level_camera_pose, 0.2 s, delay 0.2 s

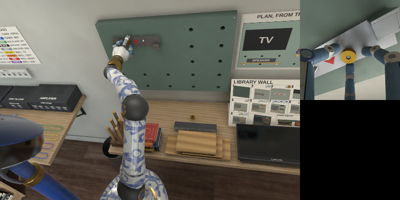R -246 632 1031, 22 2 98, -50 -86 13, 42, tips 0 -29 146, 21 21 146, -25 14 147. Base. Camera 1186, -13 73 67, 98 18 0
R438658508522502598450414513042t500500500i500500500m500500500 B500500500

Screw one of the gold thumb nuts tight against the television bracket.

R438658508522502598403488522041i504492500
